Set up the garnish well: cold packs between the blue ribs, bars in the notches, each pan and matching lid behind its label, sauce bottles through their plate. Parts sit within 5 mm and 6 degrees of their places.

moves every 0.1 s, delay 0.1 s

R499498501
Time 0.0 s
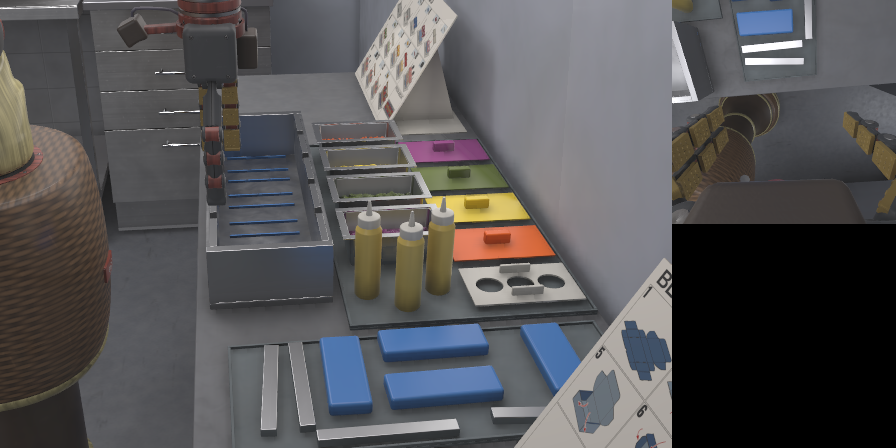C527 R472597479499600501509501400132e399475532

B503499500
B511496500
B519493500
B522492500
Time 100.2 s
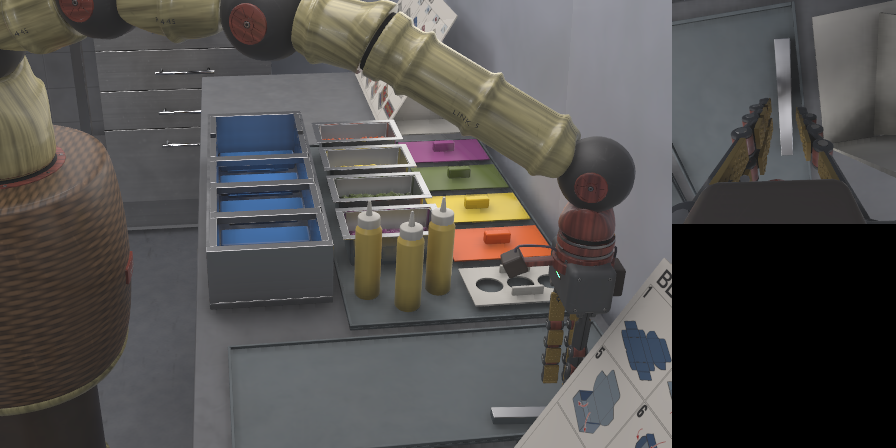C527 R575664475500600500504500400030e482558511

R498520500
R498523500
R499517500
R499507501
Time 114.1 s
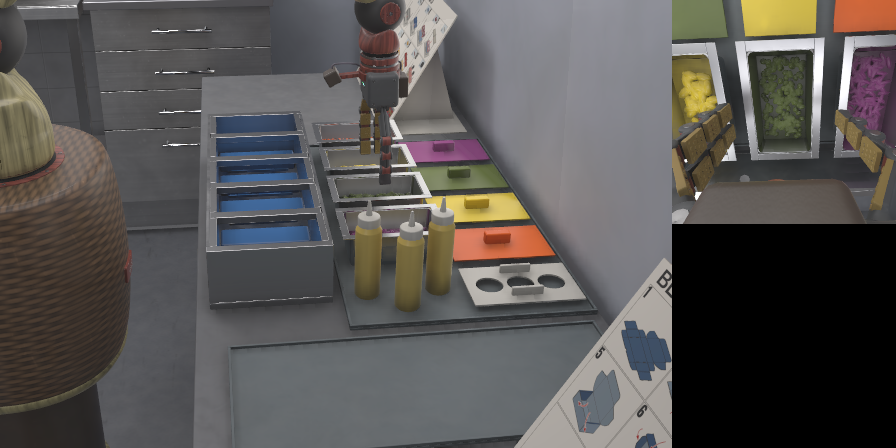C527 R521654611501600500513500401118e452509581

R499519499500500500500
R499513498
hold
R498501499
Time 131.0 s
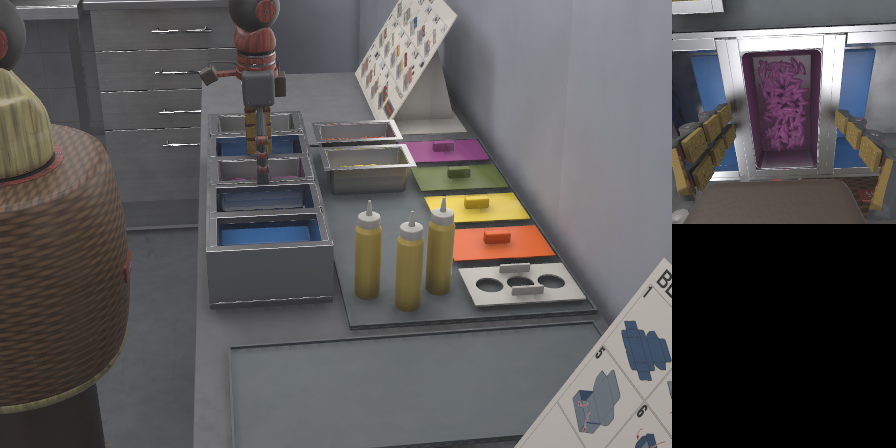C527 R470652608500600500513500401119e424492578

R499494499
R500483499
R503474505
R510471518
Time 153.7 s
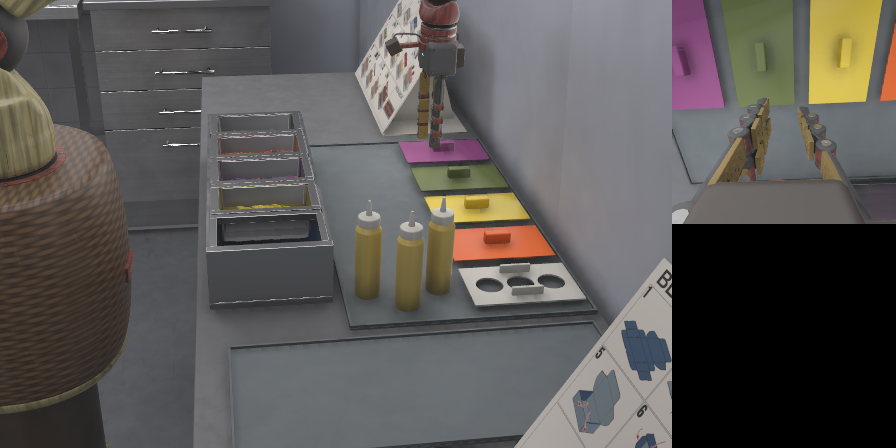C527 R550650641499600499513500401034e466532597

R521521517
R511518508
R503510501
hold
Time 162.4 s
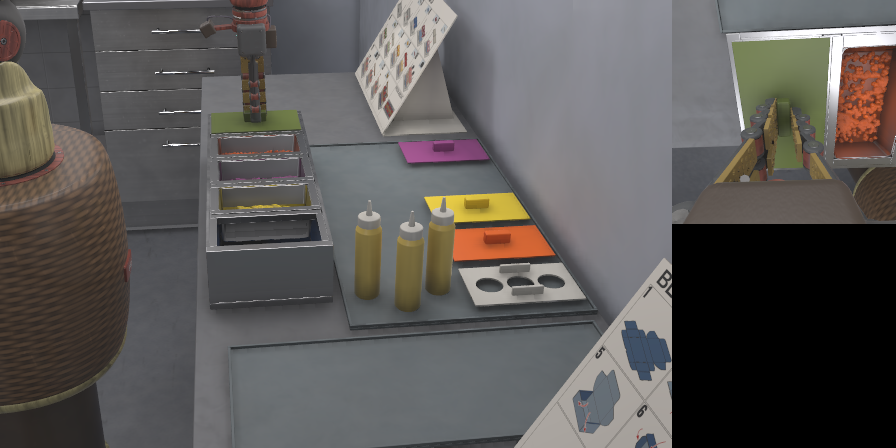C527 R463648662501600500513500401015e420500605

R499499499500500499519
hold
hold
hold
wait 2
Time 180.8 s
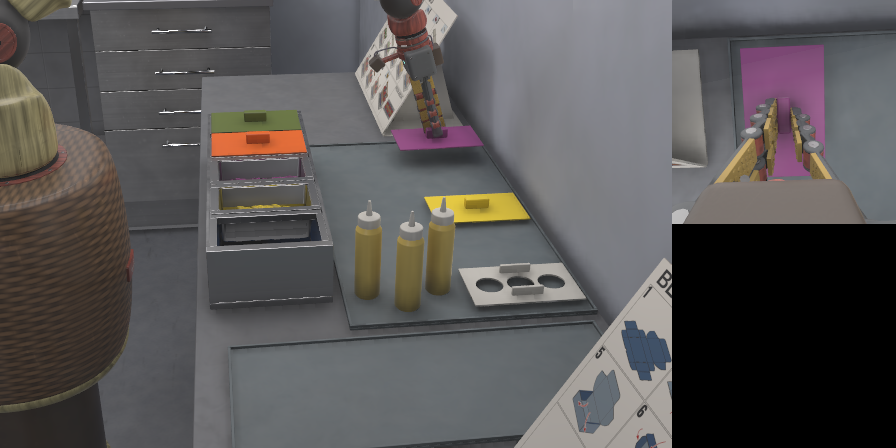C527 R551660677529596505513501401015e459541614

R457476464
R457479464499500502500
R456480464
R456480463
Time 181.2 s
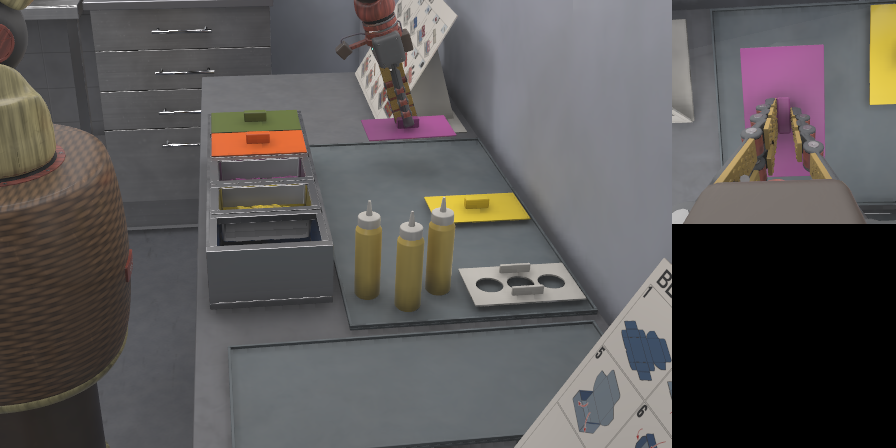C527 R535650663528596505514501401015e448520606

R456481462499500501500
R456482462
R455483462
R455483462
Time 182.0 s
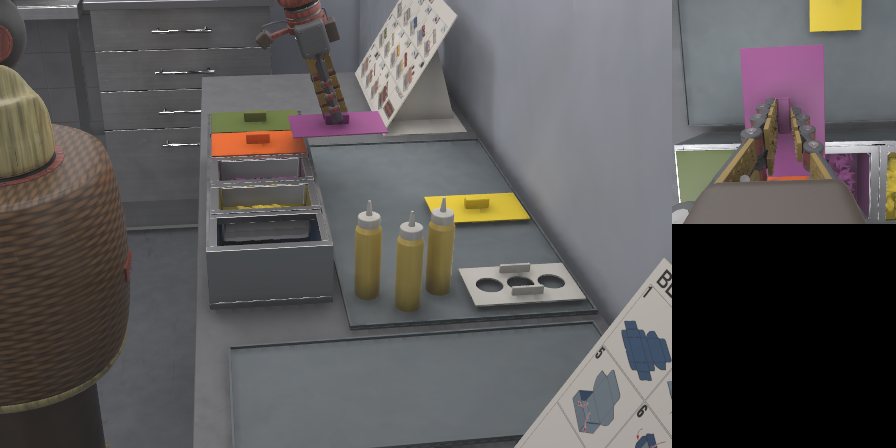C527 R500637634528596505514501401015e423493585

R455490461499500501500
R455492462
R455498463
R459503465
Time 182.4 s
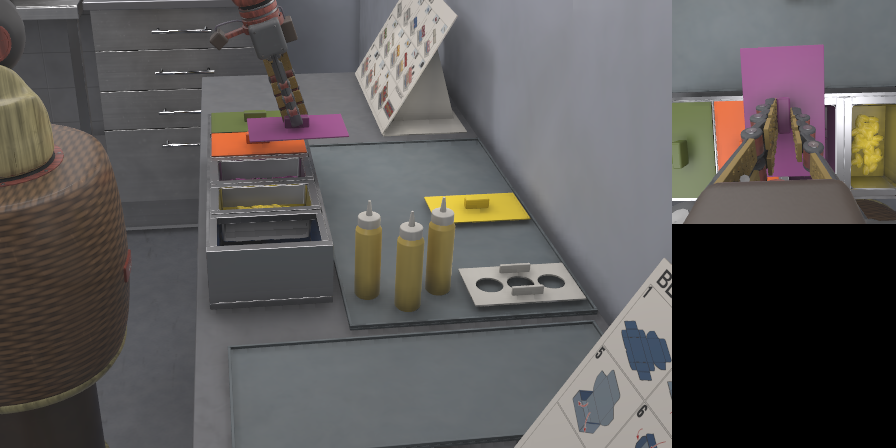C527 R482633619528596505514500401015e409485574

R468511473
R480517483500499500500
R491517492
R497512497
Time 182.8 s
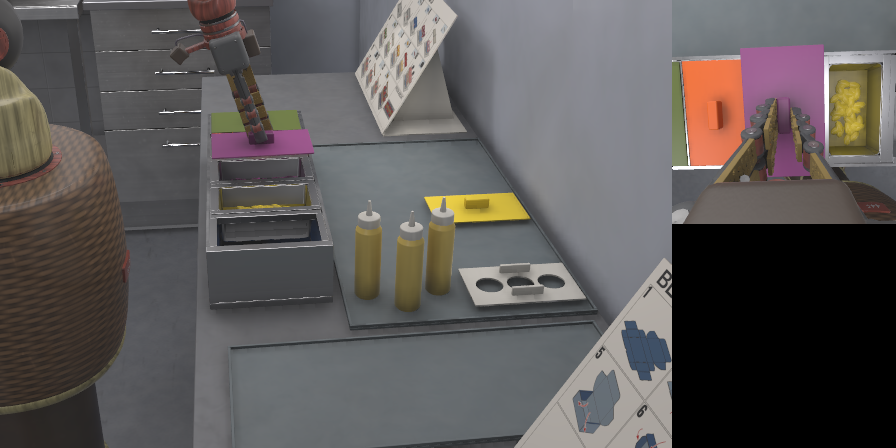C527 R469637608528596504515500401015e402485568

R499507499
R498505499
R498502499500500500500
hold
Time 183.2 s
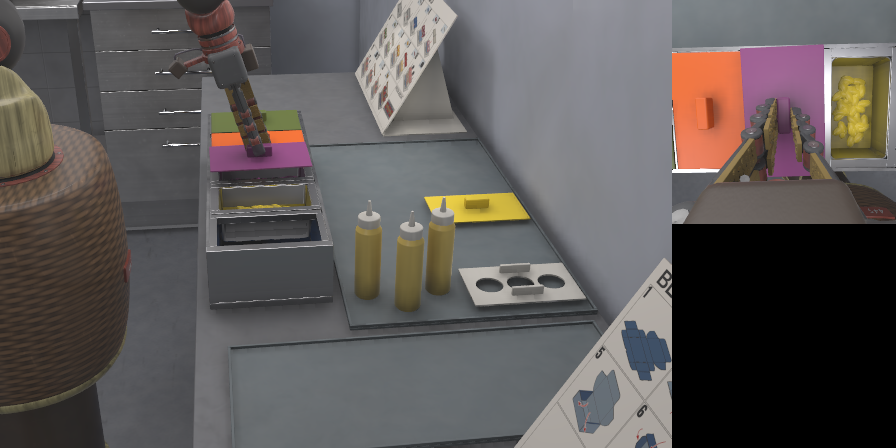C527 R468642607527596504515500401015e404487569

hold
hold
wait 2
R500498499
R500499499
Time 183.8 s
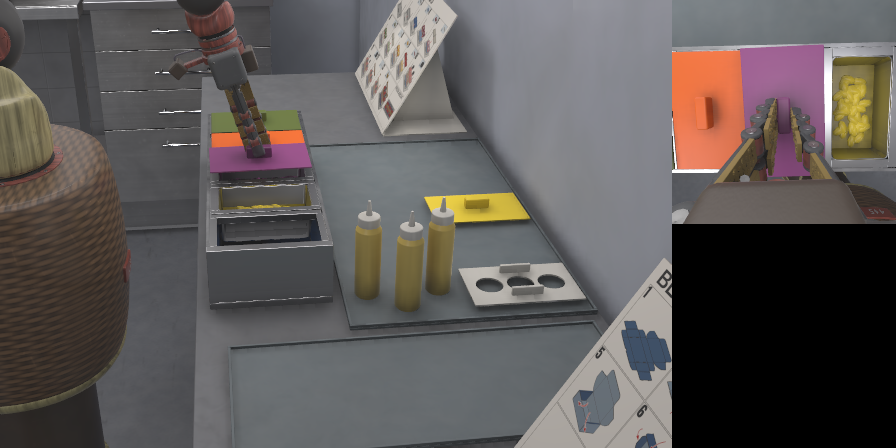C527 R468642607527596504515500401015e404487569

hold
hold
hold
hold
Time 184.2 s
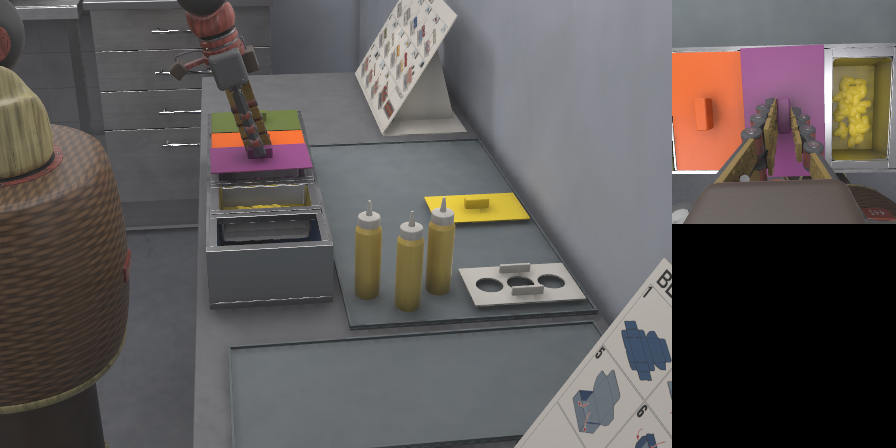C527 R469642607527596504515500401015e404487569

R500500498500501500500
R500502498500502500500
R500504499500502500500
R499504499
R499504499
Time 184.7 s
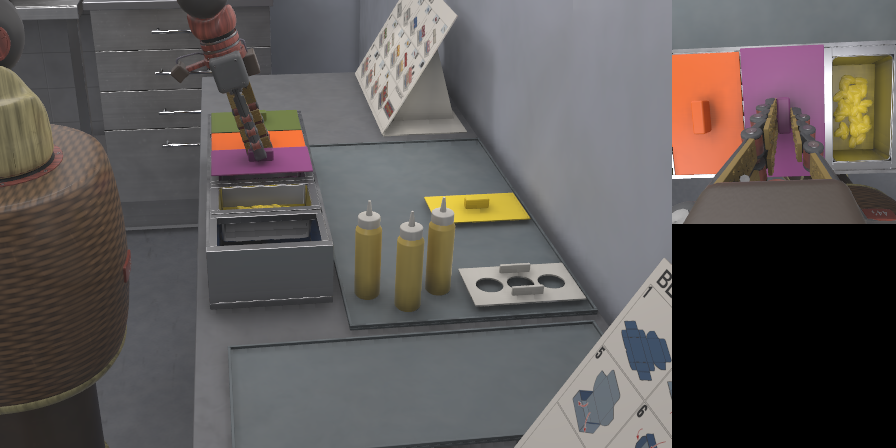C527 R469644607527596503513500401015e405488570

R499504499e508502506
R499505499e507503507
R499505499e505504505
Re502504503
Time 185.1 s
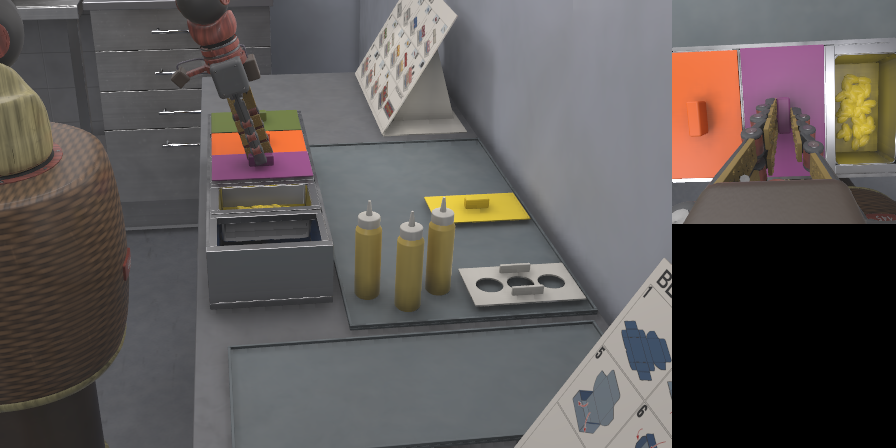C527 R469646607527596503513500401015e407489571

hold
hold
R499499499500500500519
hold
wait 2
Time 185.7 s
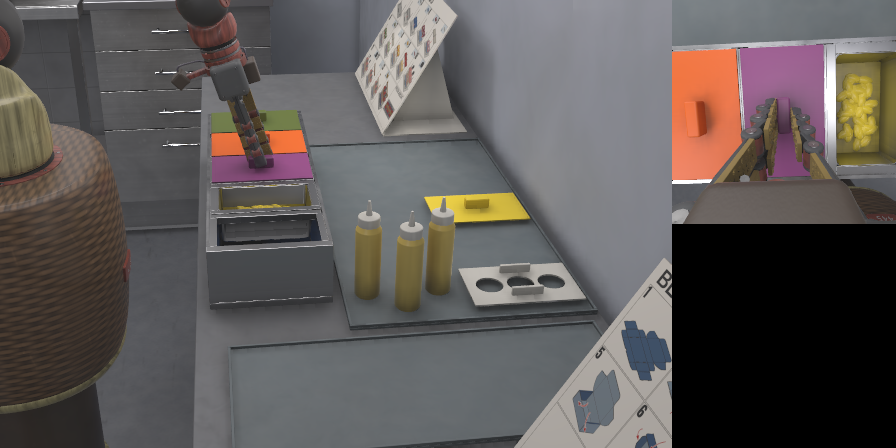C527 R469647607527596503513500401015e407490571

hold
hold
hold
hold
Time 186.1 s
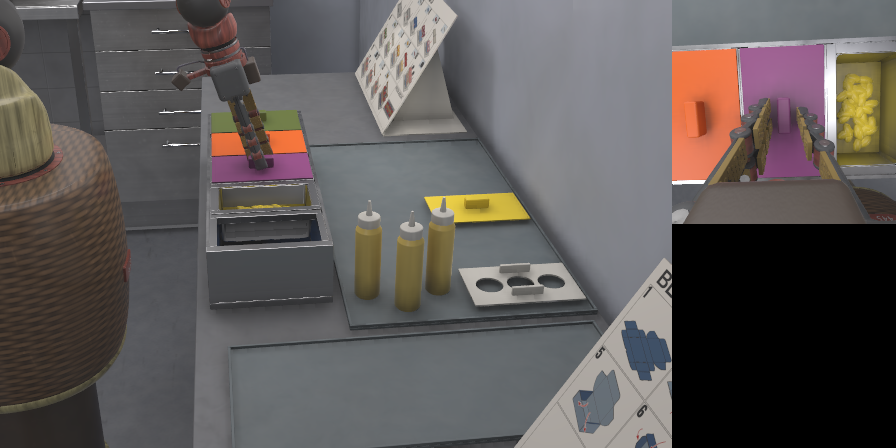C527 R469647607527596503513500401035e407490571

R499492498
R499480498
R502469499
R509466500
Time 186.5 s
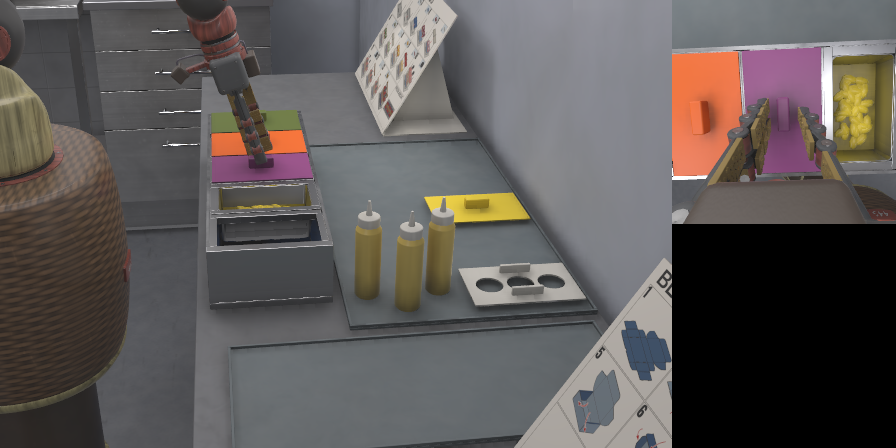C527 R469642607527596503513500401035e406488570

R522472501500500502500
R540483502500500504500
R554494504499500505500
R560502505499500504500
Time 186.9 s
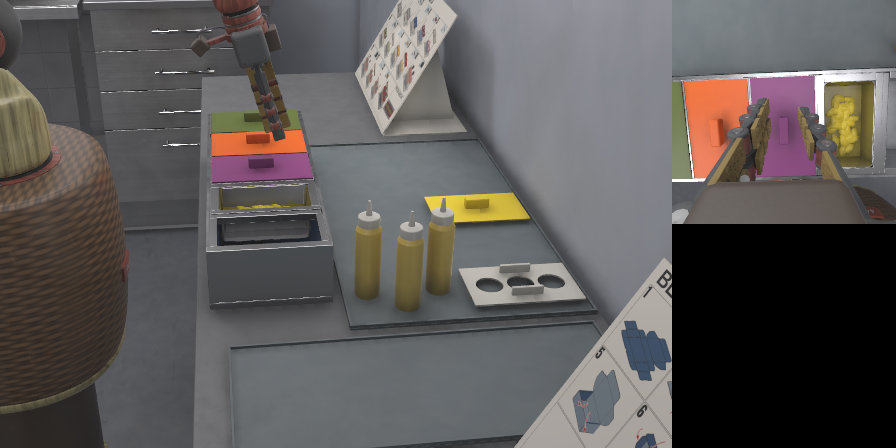C527 R480633608524597504513501401035e408482570

R559506504499500504500
R557507503499500504500
R556508503499500504500
R556510503500500503500
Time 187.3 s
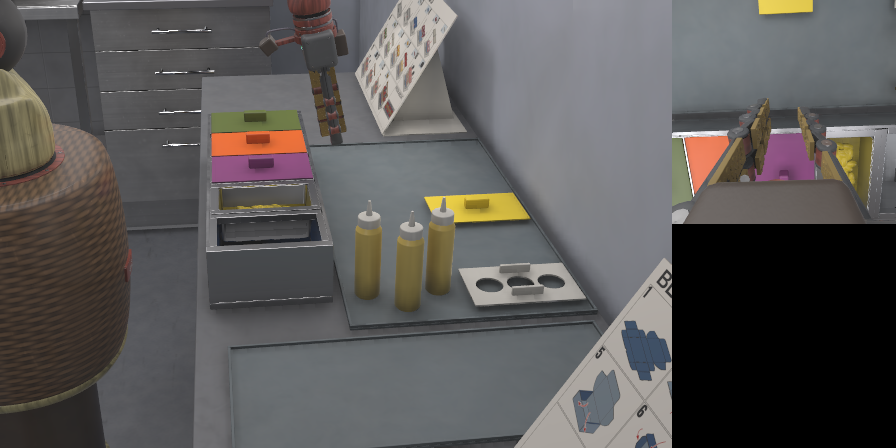C527 R505636611516599502513500401035e427489576

R557511504500500503500
R557512504500500504500
R557512504499500504500
R557514503499500503500
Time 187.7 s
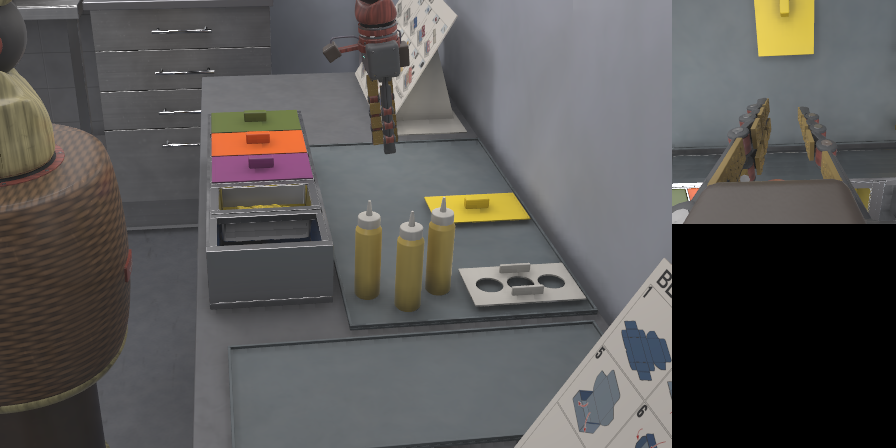C527 R528642613509600502513500401035e446500580

R556515504500500503500
R555517504500500503500
R552520503500500503500
R547523503500500503500
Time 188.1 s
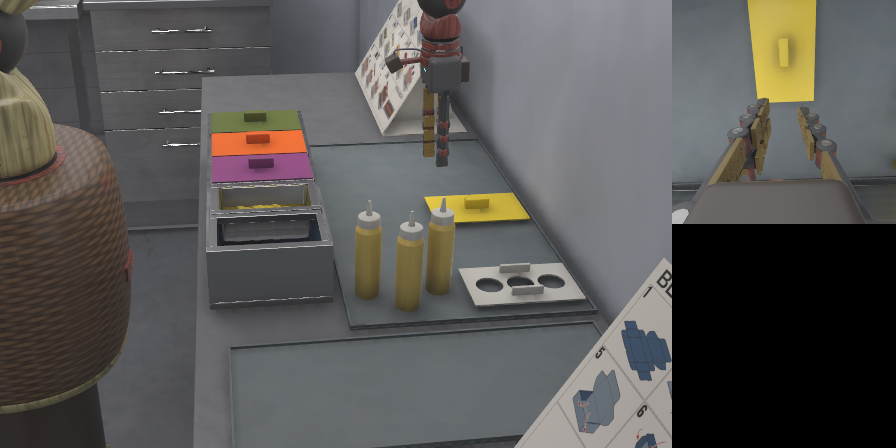C527 R551649615503600500513500401035e464518583

R538524502500500502500
R524522501
R511516500
R502506500
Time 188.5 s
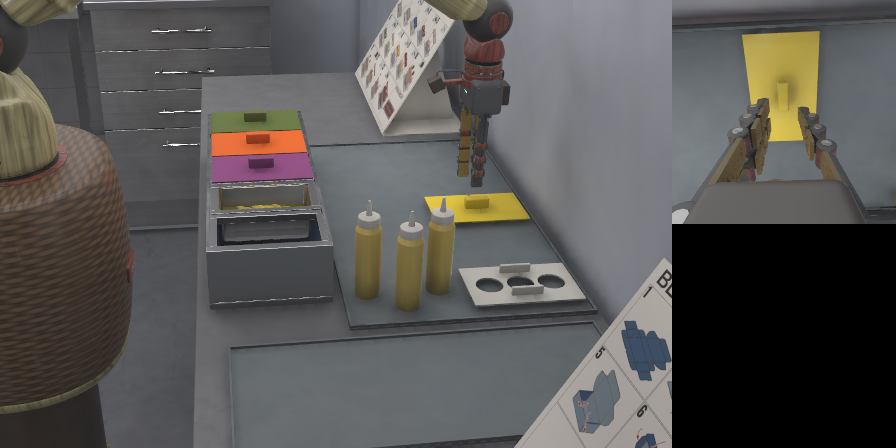C527 R565659617499600500513500401035e476538585

hold
hold
hold
R499500499
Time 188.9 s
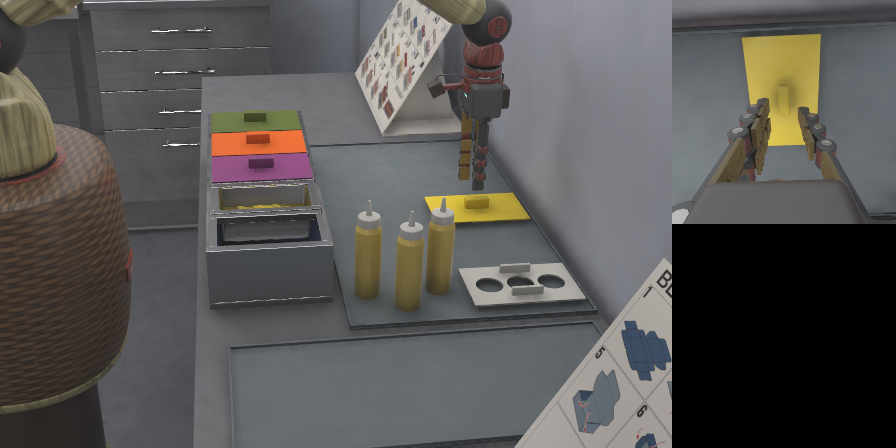C527 R565660617500600500513500401035e477540585

hold
hold
R498498499
hold
hold
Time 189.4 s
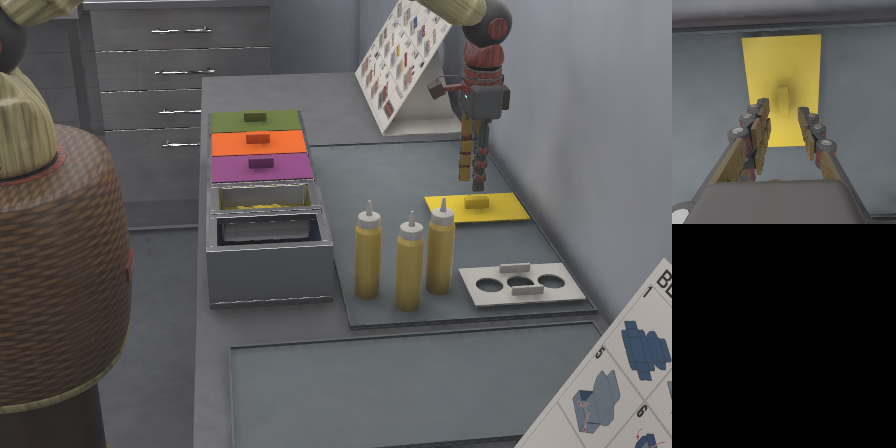C527 R565661617500600500513500401035e477540585

hold
R502505499
R505512499
R505520499
R503520500
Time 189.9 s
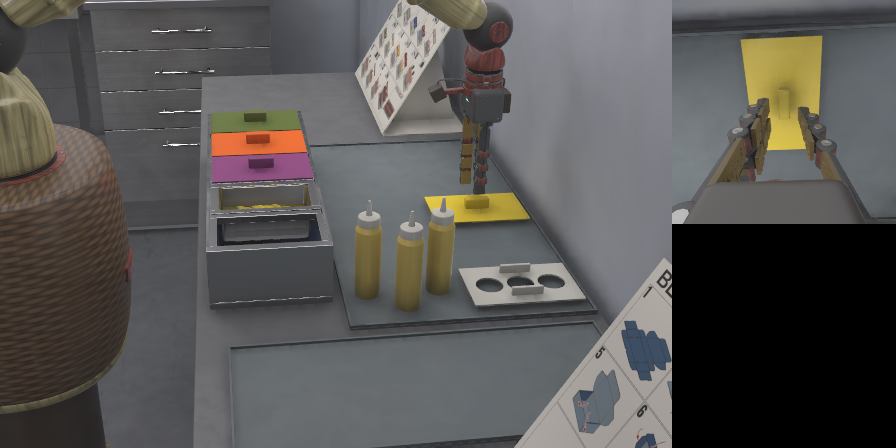C527 R566663617500600500513500401035e478543585

R499517499500500500500
R498510499
R498503499
hold
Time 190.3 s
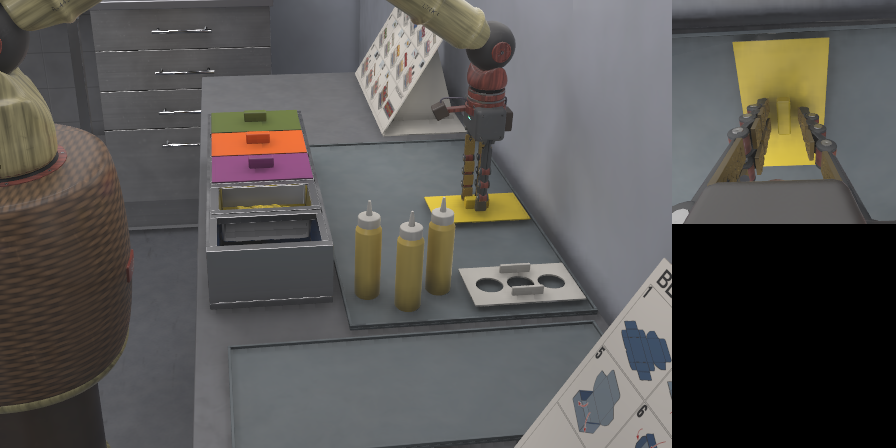C527 R567671617500600500513500401035e480549586

hold
hold
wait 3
R499497499
hold
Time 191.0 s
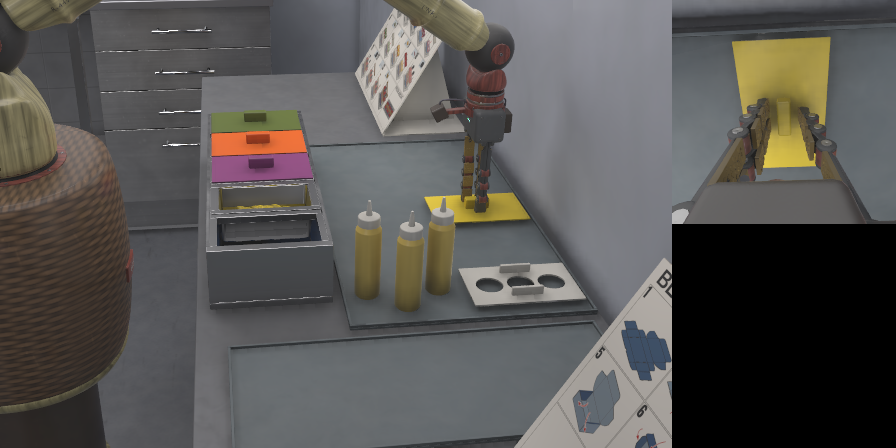C527 R567671617500600500513500401035e480549586

hold
R498498498
hold
R498497499500500500475
R499497499
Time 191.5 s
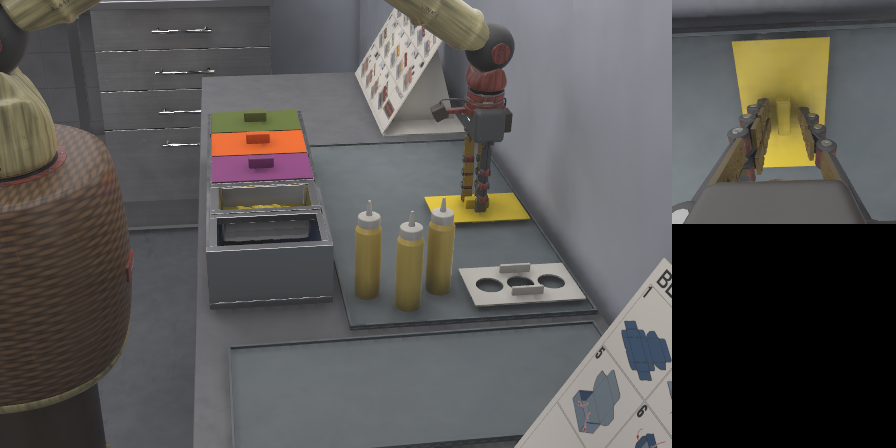C527 R567671617500600500513500401035e480549586

hold
hold
hold
R498498499
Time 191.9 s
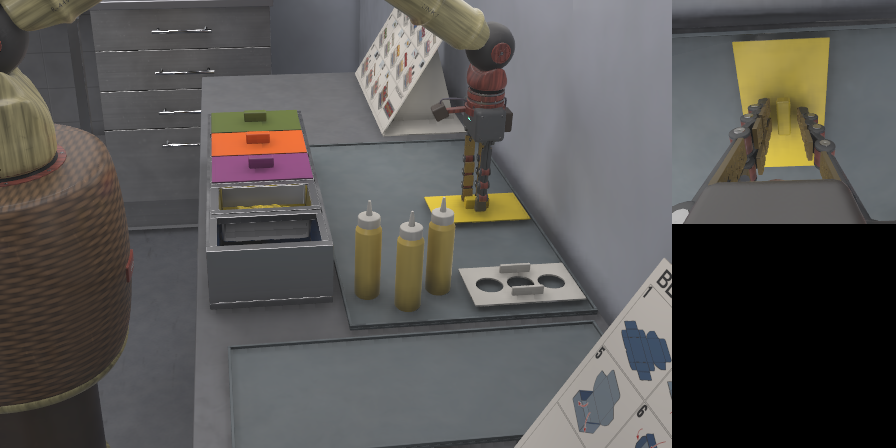C527 R567671617500600500513500401029e480549586

hold
hold
hold
R499498499500500500493
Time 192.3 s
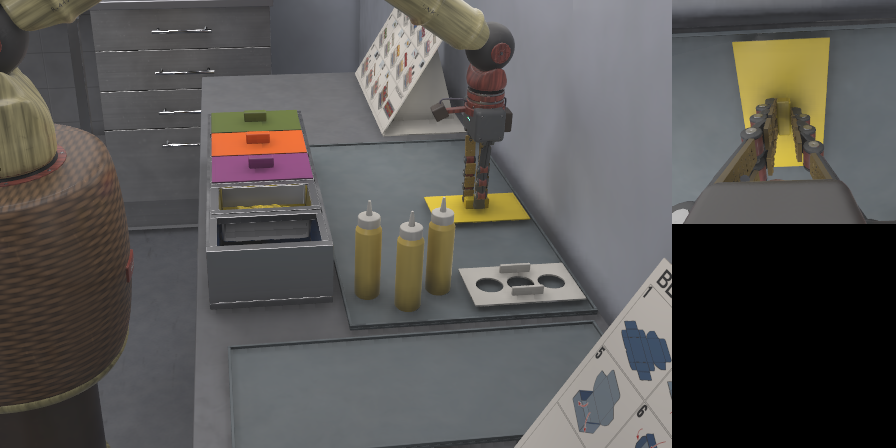C527 R567671617500600500513500401016e480549586

R498496499
R496487498
R491476496
R479466491
R465464485
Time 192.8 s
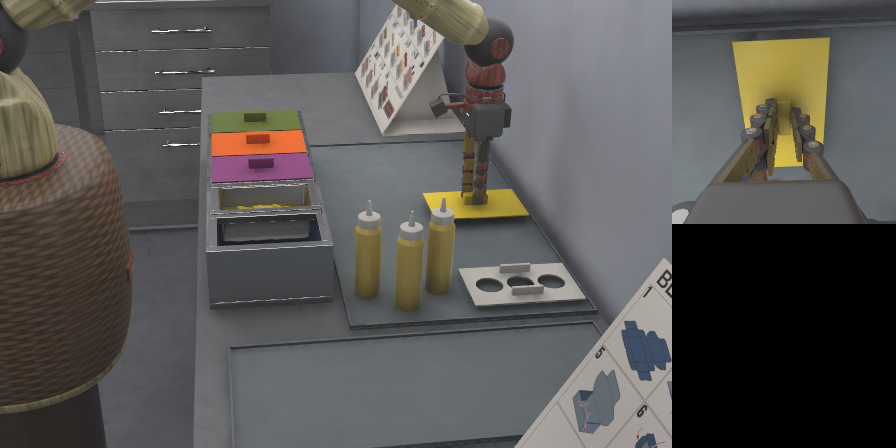C527 R566667617500600500513500401015e478545585

R455466482
R452470481
R451474481
R450477480
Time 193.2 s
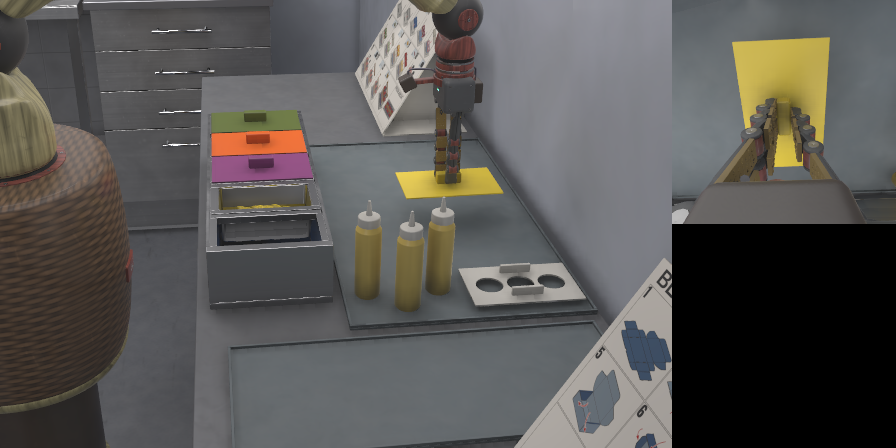C527 R550654611501600500513500401015e468523581

R449478480
R449479480500499501500
R449480480
R448482479
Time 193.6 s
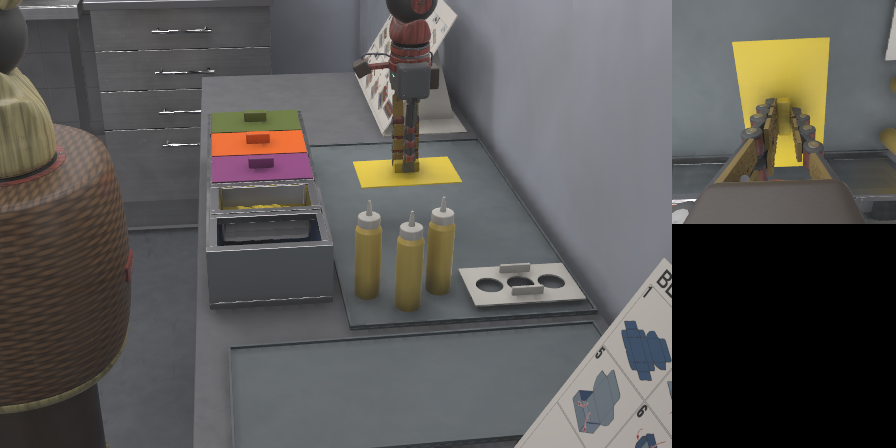C527 R531646603501600500513500401015e454507576

R447483479
R447484479
R447485479
R447487479
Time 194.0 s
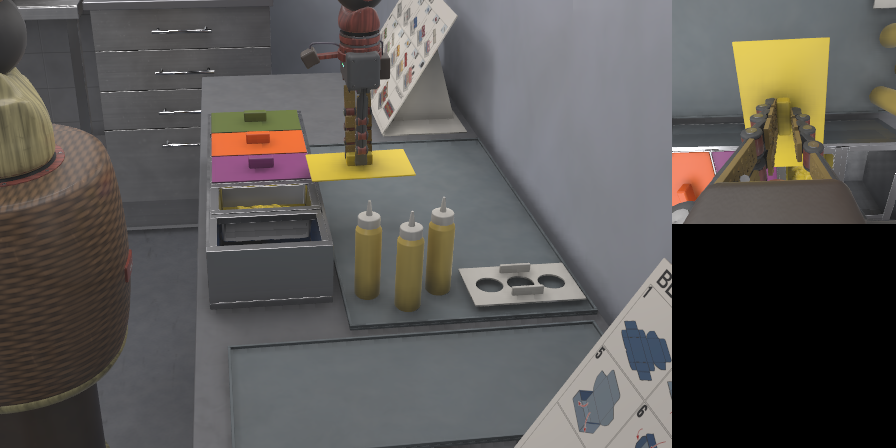C527 R510640595501600500514500401015e440494571

R447489479
R448491479
R449495479500499501500
R452500481
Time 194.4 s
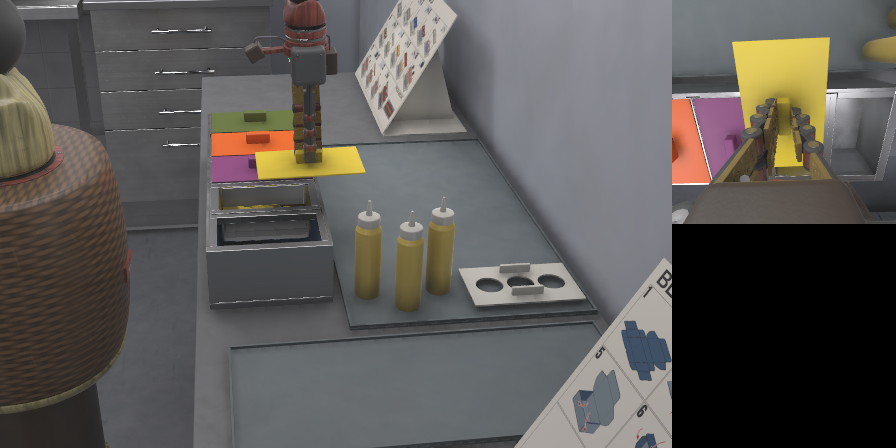C527 R489635587501600500514500401015e424485565

R463508485
R476514490
R490514495
R497511498
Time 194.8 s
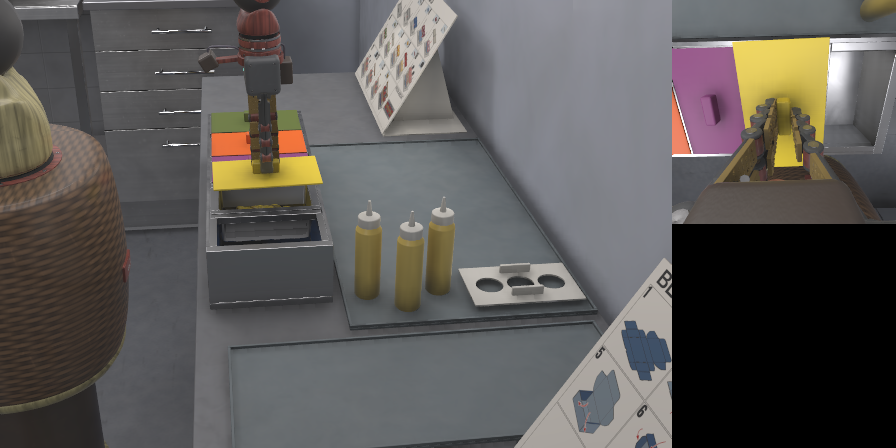C527 R474638581501600501515501401015e417483562

R499507499
R498504499
R498501499
hold
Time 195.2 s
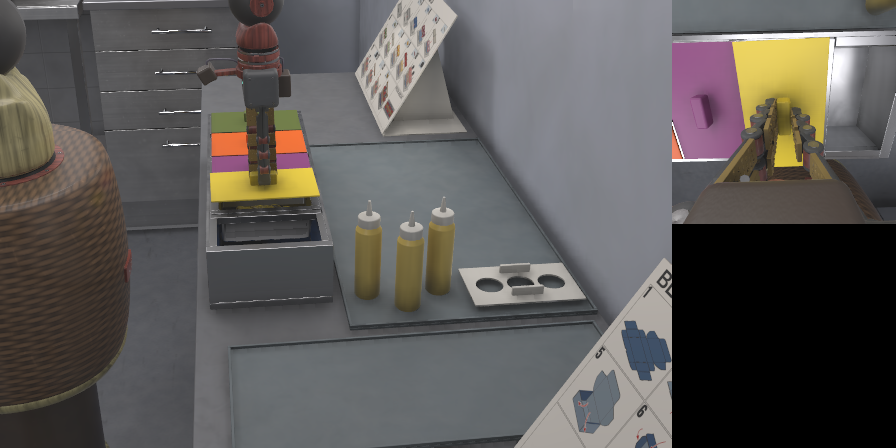C527 R474642580500600500515500401015e419484563

hold
hold
hold
hold
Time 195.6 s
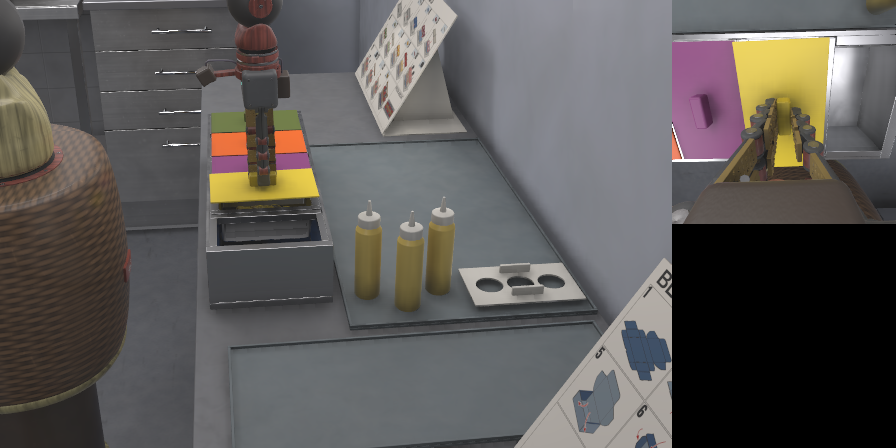C527 R473643580500600500515500401015e420484563

R500500499500501500500
R500503499500502500500
R500504499
R499504499
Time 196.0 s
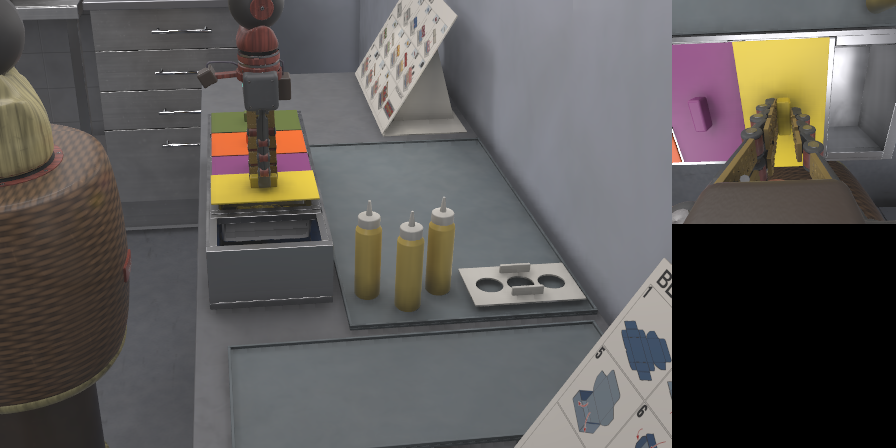C527 R474644581500600500513500401015e420485563

R499504499
R499504499
R499504499
R499504499
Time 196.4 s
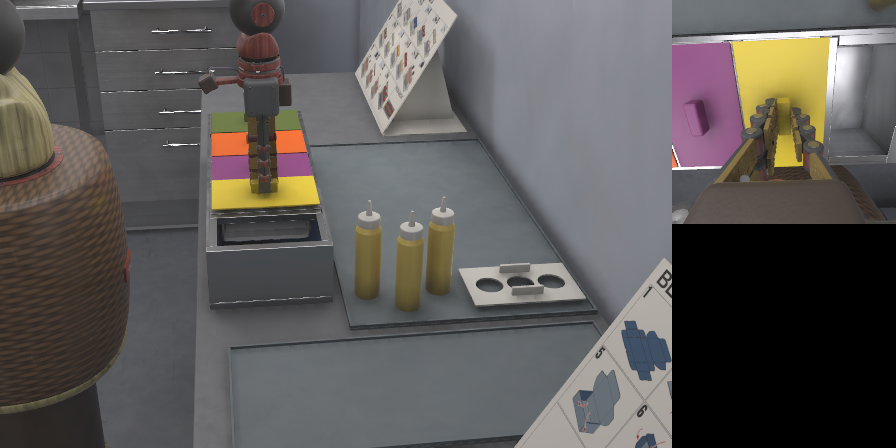C527 R474646581500600500513500401015e422486564

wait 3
R499498499500500500540
R499498499500500500540
R499497499500500500540
R499497499500500499540
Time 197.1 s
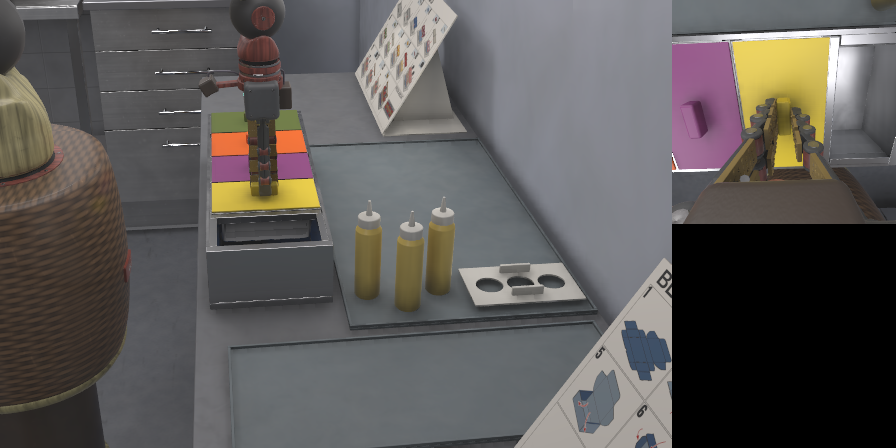C527 R474647581500600500513500401015e423487564

R499497499500500499540
R498495499500500500540
R499485499500500500540
R501473498500500500540
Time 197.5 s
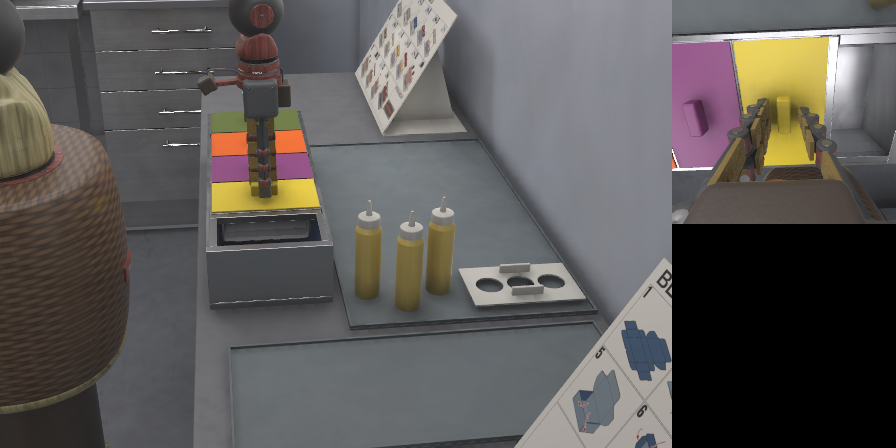C527 R474646581500600500513500401039e422486564

R507462496500500500540
R516459493
R531464489
R544473485
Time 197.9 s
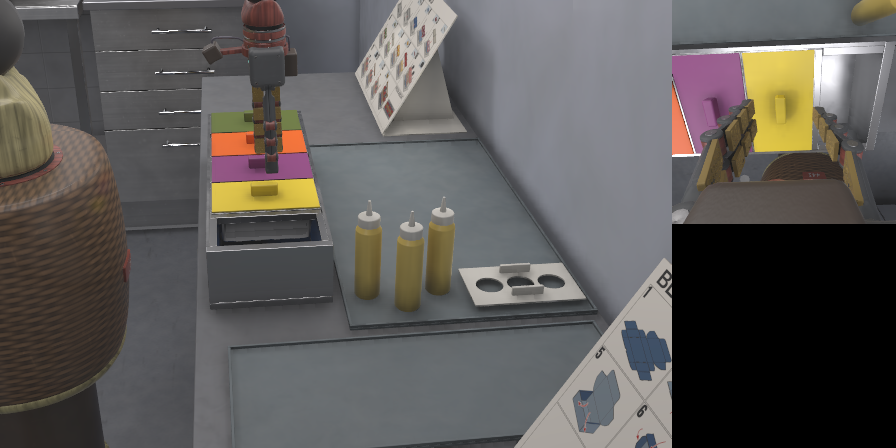C527 R478632579501600500513500401075e415481561

R552483483
R555489482
R554492482
R554494482
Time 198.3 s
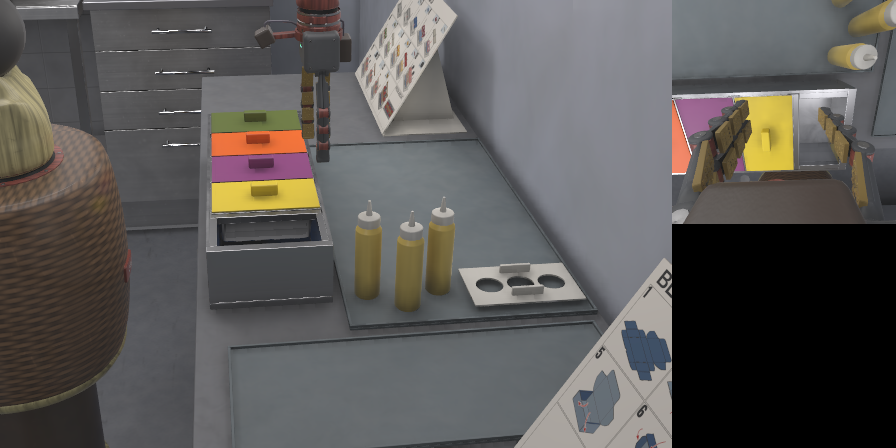C527 R499626573499600500513500401084e423483559

R554496482
R554499481
R554500481
R554502482
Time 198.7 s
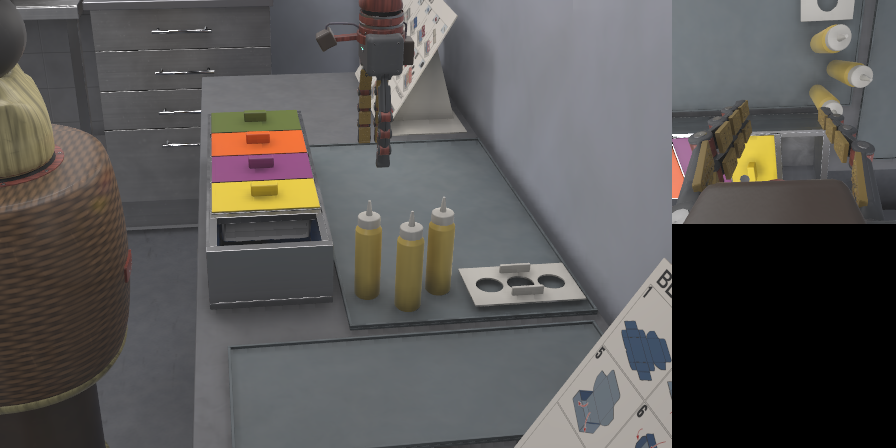C527 R522625567499600500513500401084e438489557

R554504482
R553507482
R553510482
R552514483
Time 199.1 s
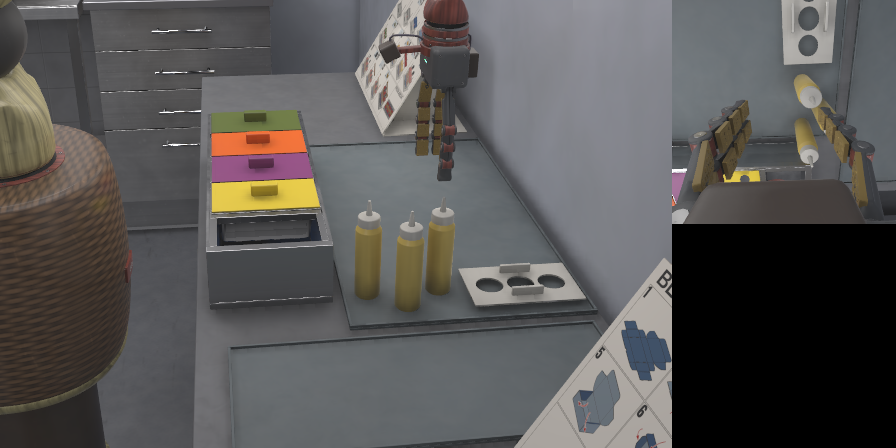C527 R544628560499600500513500401084e453499555

R549520484
R546526485
R541534486
R536540489
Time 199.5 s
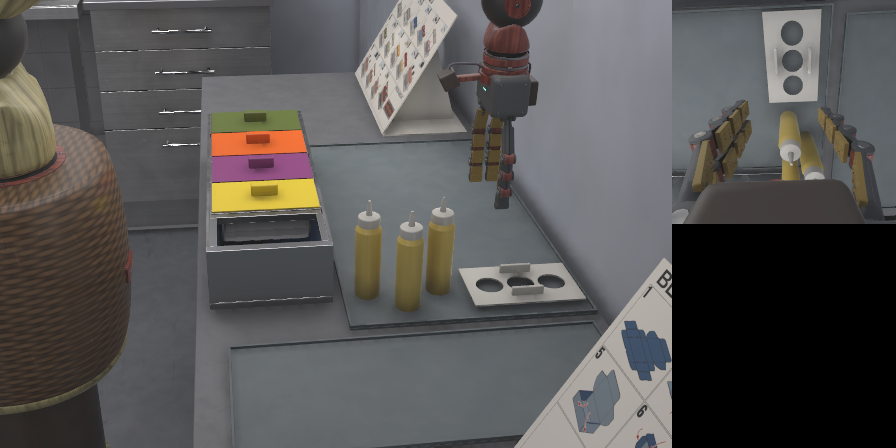C527 R564637554499600500513500401084e469515552

R525544492
R516544495
R507536497
R502525499
